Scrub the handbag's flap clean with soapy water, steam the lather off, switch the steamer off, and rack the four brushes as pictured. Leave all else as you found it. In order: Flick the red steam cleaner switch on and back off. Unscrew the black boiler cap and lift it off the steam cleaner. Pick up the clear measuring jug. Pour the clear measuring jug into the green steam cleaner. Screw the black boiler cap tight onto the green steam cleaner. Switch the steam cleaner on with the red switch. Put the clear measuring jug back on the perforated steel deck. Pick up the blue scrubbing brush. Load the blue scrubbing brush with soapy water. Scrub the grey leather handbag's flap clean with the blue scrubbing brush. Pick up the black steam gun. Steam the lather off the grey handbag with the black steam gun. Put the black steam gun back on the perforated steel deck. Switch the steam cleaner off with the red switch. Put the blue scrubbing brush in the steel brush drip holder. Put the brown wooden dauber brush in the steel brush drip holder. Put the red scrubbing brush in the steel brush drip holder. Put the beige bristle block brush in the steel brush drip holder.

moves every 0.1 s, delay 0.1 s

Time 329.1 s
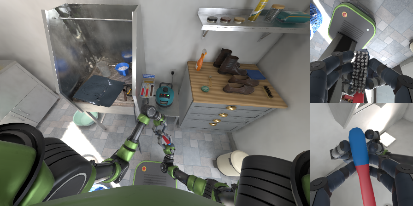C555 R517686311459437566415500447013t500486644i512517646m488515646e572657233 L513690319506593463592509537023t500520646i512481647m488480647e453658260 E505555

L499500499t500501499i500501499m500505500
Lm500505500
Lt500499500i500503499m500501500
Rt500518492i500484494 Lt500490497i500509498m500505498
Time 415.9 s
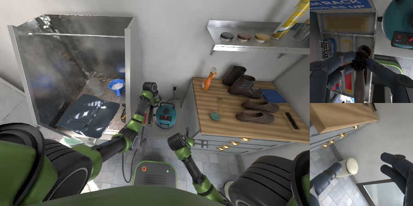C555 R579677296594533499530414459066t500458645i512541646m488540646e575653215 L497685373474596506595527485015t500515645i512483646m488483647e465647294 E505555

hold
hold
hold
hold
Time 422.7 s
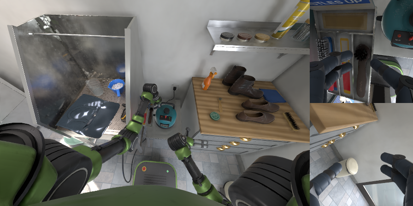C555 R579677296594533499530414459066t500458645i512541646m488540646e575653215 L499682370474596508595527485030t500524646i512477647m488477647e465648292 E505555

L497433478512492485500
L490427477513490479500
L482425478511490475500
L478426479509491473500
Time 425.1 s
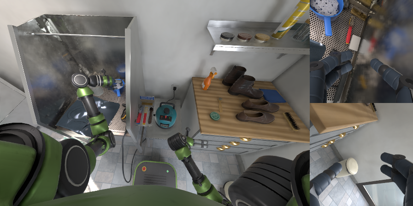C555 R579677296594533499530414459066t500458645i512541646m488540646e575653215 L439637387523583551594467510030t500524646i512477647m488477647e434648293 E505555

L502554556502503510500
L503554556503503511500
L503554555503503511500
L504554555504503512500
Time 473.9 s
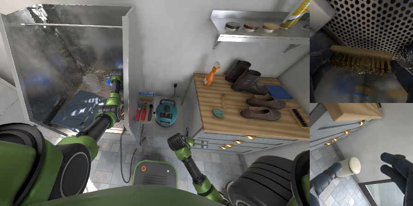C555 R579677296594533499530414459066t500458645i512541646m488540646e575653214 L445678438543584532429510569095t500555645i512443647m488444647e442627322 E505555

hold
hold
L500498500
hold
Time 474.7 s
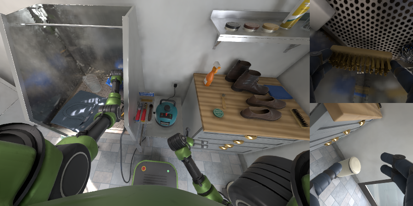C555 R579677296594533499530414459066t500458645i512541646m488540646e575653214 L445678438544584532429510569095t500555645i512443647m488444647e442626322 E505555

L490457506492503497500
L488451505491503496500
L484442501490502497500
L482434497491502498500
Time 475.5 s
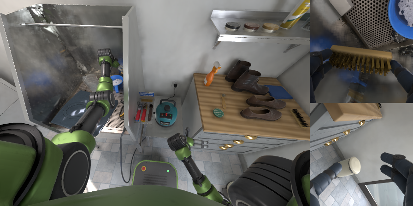C555 R579677295594533499530414459066t500458645i512541646m488540646e575653214 L435639437547586518431524569095t500555645i512443647m488444647e435610332 E505555

L491428473504496505500
L492428470506496505500
L493429468507496506500
L493430467508496506500
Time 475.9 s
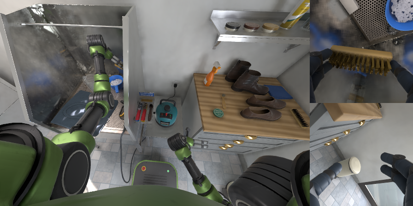C555 R579677296594533499530414459066t500458645i512541646m488540646e575653214 L432618429542587524428517567095t500555645i512443647m488444647e434612331 E505555

L494430466509496507500
L495430466510497507500
L498430465511497509500
L501430465512496510500
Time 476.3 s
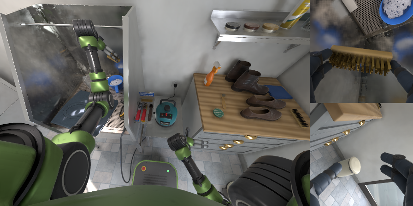C555 R579677296594533499530414459066t500458645i512541646m488540646e575653214 L429592417533587537424502565095t500555645i512443647m488444647e434610332 E505555

L505430465514495512500
R501500499 L510431465515495513500
L516433465517495514500
L523434466517496514500
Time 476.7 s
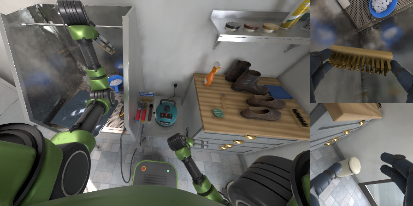C555 R579677296594533499530414459066t500458645i512541646m488540646e575653214 L431569406518583553421480558095t500555645i512443647m488444647e439606335 E505555

L531437468516496513500
L539442469514496512500
L549455469513497508500
L558470468511498504500
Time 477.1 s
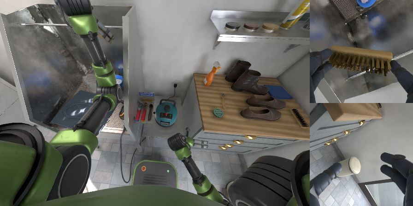C555 R579677296594533499530414459066t500458645i512541646m488540646e575653214 L440552398506575566423461551095t500555645i512443647m488444647e453601338 E505555

L564490469509500499500
L566507471507502495500
L565523474505503492500
L563532477503504491500
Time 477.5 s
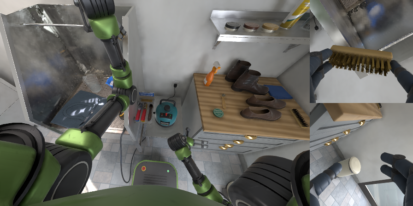C555 R579677296594533499530414459066t500458645i512541646m488540646e575653215 L461548388506568573423457546095t500555645i512443647m488444647e472605333 E505555

L558541481500504490500
L553548485498504489500
L544556491495502489500
L534563497493500489500
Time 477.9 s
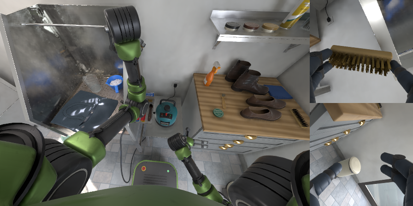C555 R579677296594534499530414459066t500458645i512541646m488540646e574653215 L481562383517566573420466549095t500555645i512443647m488444647e481619321 E505555

L524569501491498490500
L517572503490495490500
L511574502490493491500
L506574501491491492500
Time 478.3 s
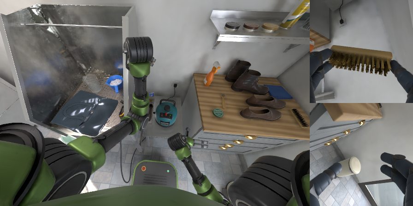C555 R579677296594534499530414459066t500458645i512541646m488540646e575653215 L490585383523570567415480549095t500555645i512443647m488444647e479632310 E505555

L502575500491490494500
L499575499491489495500
L497575498491489495500
L496575497491489495500
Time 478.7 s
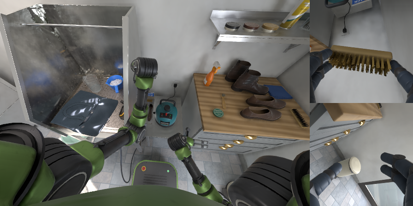C555 R579677296594534499530414459066t500458645i512541646m488540646e575653215 L491614383520576562408493539095t500555645i512443647m488444647e473643298 E505555

L495575497492489495500
L495575496492490496500
L494573497493490496500
L494571497493491496500
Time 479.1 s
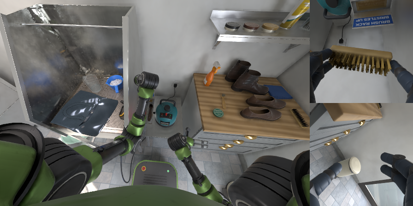C555 R579677296594534499530414459066t500458645i512541646m488540646e575653215 L489636383518580557404500529095t500555645i512443647m488444647e467650287 E505555

L494562499494492496500
L494553500495493497500
L493545503496495497500
L493542506497496497500
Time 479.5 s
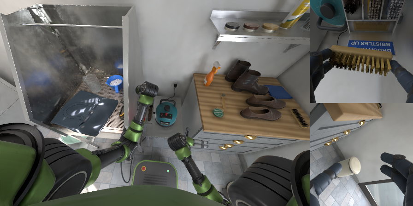C555 R579677296594534499530414459066t500458645i512541646m488540646e575653215 L488657383516583553402506520095t500555645i512443647m488444647e463653282 E505555

L492539509498496497500
L491536509498497497500
L494524506499498497500
L496512503
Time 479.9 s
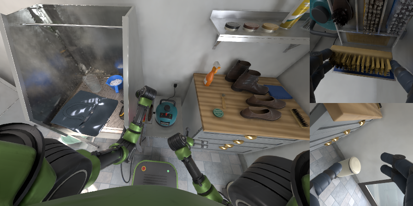C555 R579677296594534499530414459066t500458645i512541646m488540646e575653215 L485671386517584551402510516095t500555645i512443647m488444647e461653280 E505555

hold
hold
hold
L500507502
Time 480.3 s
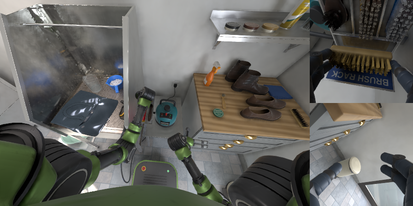C555 R579677296594534499530414459066t500458645i512541646m488540646e575653215 L485672386517584551402511515095t500555645i512443647m488444647e461653280 E505555

L499515504
L499519505
L499518504
L499514502
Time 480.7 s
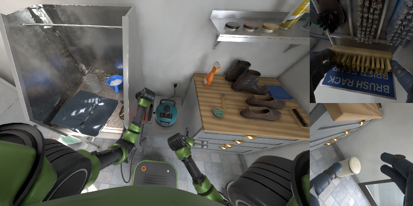C555 R579677296594533499530414459066t500458645i512541646m488540646e575653215 L485677388517584551402511515095t500555645i512443647m488444647e461653280 E505555

L500511500
L500506499
L500503499
hold
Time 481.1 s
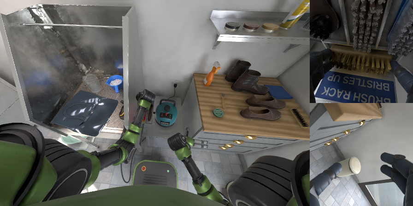C555 R579677296594533499530414459066t500458645i512541646m488540646e575653215 L485680388517584552402511515095t500555645i512443647m488444647e460654280 E505555

hold
Lt500486501i500508501m500514501
Lt500495500i500503500m500505500
Lt500501500i500499500m500499500
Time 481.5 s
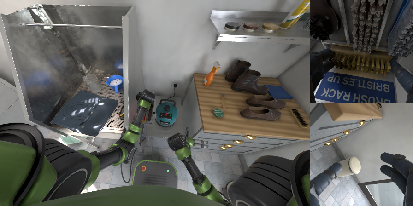C555 R579677296594533499530414459066t500458645i512541646m488540646e575653215 L485680388517584552402511515095t500555645i512443647m488443647e460654280 E505555

L499500499500500501500t500502500i500498500m500498500
Lt500503500i500497500m500497500
Lt500504500i500496500m500496500
L500500499t500507500i500494500m500495500
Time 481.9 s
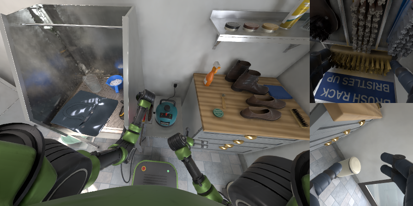C555 R579677296594533499530414459066t500458645i512541646m488540646e575653215 L484680388517584551402510515102t500558645i512439647m488440646e460654280 E505555

Lt500507500i500494500m500497500
Lt500507500i500498500m500499500
Lt500508499i500502500
L498499499t500508499
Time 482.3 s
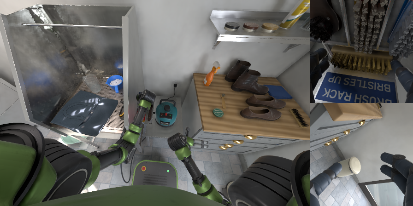C555 R579677296594534499530414459066t500458645i512541646m488540646e574653215 L485680388517584551402510515108t500560646i512435647m488437646e460654280 E505555

L498490498t500508498
L498480496t500509498
L498471493
L501467489501500499500t500499500
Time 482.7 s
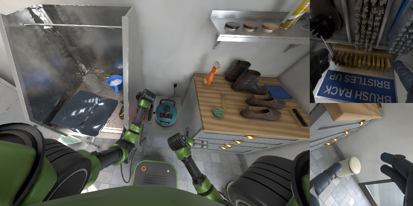C555 R579677296594533499530414459066t500458645i512541646m488540646e575653215 L484677387517584551402510515114t500568645i512437647m488437646e461653280 E505555

L507468480504500499500t500496501
L512470470507500499500
L515473461509500499500
L517474456511500499500
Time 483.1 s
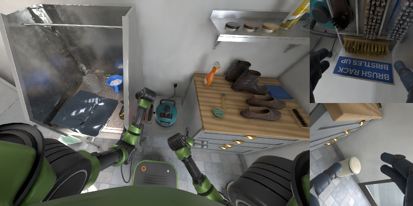C555 R579677296594533499530414459066t500458645i512541646m488540646e575653215 L488665379517581557402510516111t500565646i512437647m488437646e460655274 E505555

L517476455511500499500t500499500
L518476455511500499500
L518476455511500499500
L517478457510500499500
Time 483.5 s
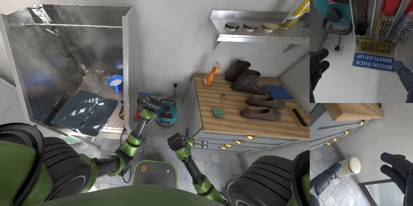C555 R579677296594533499530414459066t500458645i512541646m488540646e575653215 L493658366518574565402509517110t500564646i512437647m488437646e457658263 E505555

L512484469508500499500
hold
hold
hold
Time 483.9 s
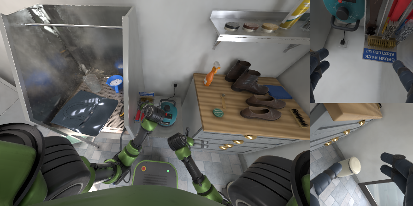C555 R579677296594533499530414459066t500458645i512541646m488540646e574653215 L497653357518567571402508517110t500564646i512437647m488437646e455658259 E505555

hold
hold
hold
L499500499
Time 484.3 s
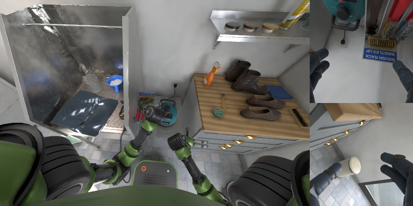C555 R579677296594534499530414459066t500458645i512541646m488540646e575653215 L497653357519567571402509518110t500564646i512437647m488437646e455658259 E505555

hold
hold
B497499500
B487494500
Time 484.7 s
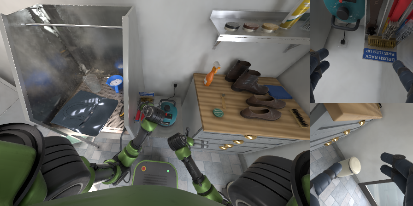C555 R579677296594533499530414460066t500458645i512541646m488540646e575653215 L497653357519568571402509518110t500564646i512437647m488437646e455658258 E505555

L500499498 B473488501
B460483501
B451479501
B446476501
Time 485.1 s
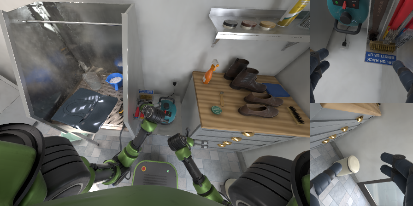C555 R579677295594533499530414459066t500458645i512541646m488540646e575653213 L497653356519568571402509518110t500564646i512437647m488437646e455658257 E505555

B445476501
B449479501
B457482501
B469486501
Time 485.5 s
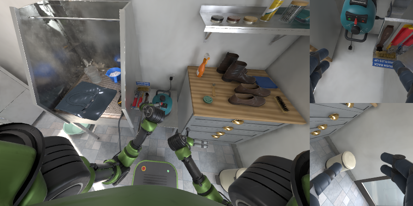C555 R579677297594534500531414459066t500458645i512541646m488540646e574653216 L496653358518567572402508518110t500564646i512437647m488437646e454658260 E505555

B482492500
hold
hold
hold
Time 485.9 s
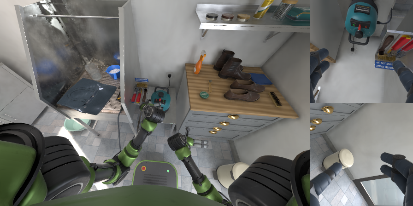C555 R579677297594534500531414459066t500458645i512541646m488540646e574653217 L496653358518567572402508517110t500564646i512437647m488437646e454658260 E505555

hold
hold
hold
hold
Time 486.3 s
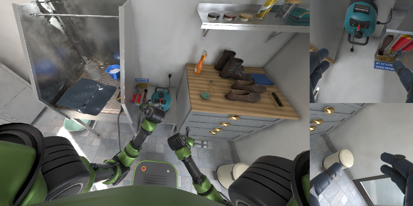C555 R579677296594534499530414459066t500458645i512541646m488540646e575653215 L497653357519567571402508518110t500564646i512437647m488437646e455658259 E505555

hold
hold
hold
hold
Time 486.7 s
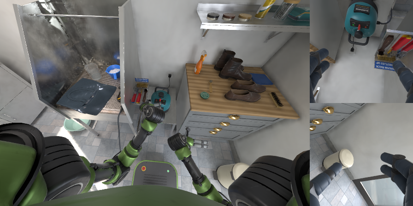C555 R579677296594533499530414459066t500458645i512541646m488540646e575653215 L497653357519568571402509518110t500564646i512437647m488437646e455658258 E505555

hold
hold
hold
hold
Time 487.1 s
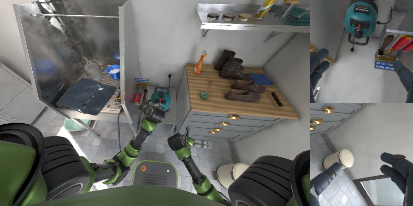C555 R579677296594534499530414459066t500458645i512541646m488540646e575653215 L497653357519568571402509518110t500564646i512437647m488437646e455658259 E505555

hold
hold
hold
hold
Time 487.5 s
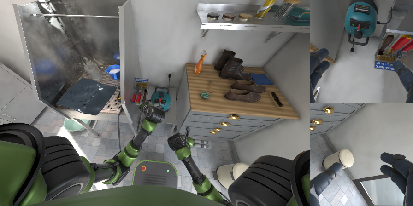C555 R579677296594533499530414459066t500458645i512541646m488540646e575653215 L497653357519568571402509518110t500564646i512437647m488437646e455658259 E505555

hold
hold
hold
hold
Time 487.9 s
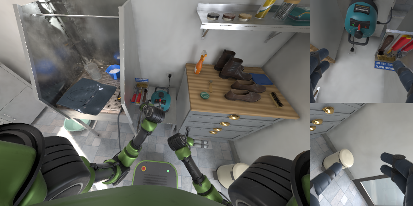C555 R579677296594533499530414459066t500458645i512541646m488540646e575653215 L497653357519568571402509518110t500564646i512437647m488437646e455658259 E505555

hold
hold
hold
hold
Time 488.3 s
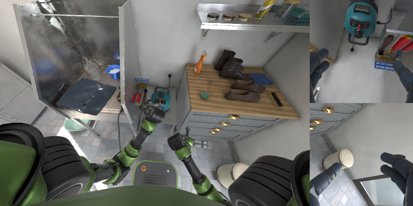C555 R579677296594533499530414459066t500458645i512541646m488540646e575653215 L497653357519568571402509518110t500564646i512437647m488437646e455658259 E505555

done
